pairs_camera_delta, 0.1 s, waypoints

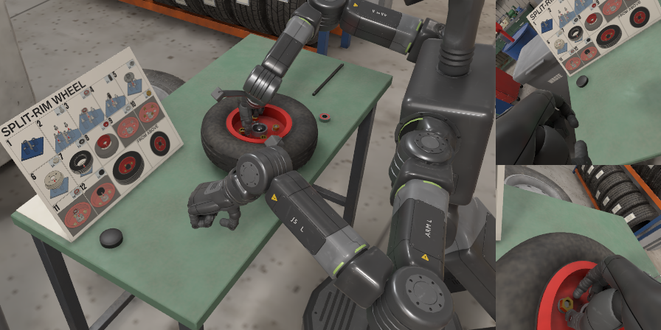R -6 -102 1410, -1 75 66, -21 -64 73, 8, tips 15 29 124, 15 62 125, 6 44 74, -10 40 66, -21 39 60. L -64 117 1032, 0 75 66, 92 26 -29, 9, tips 18 -30 106, 18 -65 108, 6 -43 74, -10 -40 66, -21 -39 59. Base. Camera 940, 0 -75 -66

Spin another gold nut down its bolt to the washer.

R: position x=-20 y=+1 z=-1 rotation rx=+0.0 ry=+0.3 rz=-0.4 grip=-8 thumb thumb_x=+1 thumb_y=+2 thumb_z=+0 index index_x=+0 index_y=+1 index_z=+0 middle middle_x=+0 middle_y=+0 middle_z=+0 ring ring_x=+0 ring_y=+0 ring_z=+0 little little_x=+1 little_y=+0 little_z=-1 | L: position x=+0 y=+0 z=+1 rotation rx=-0.1 ry=+0.6 rz=+0.0 grip=+1 thumb thumb_x=+0 thumb_y=+0 thumb_z=+0 index index_x=+0 index_y=+1 index_z=+0 middle middle_x=+0 middle_y=+0 middle_z=+0 ring ring_x=+0 ring_y=+0 ring_z=-1 little little_x=+0 little_y=+0 little_z=-1 | base forward=+0 left=+1 turn_left=+0.0
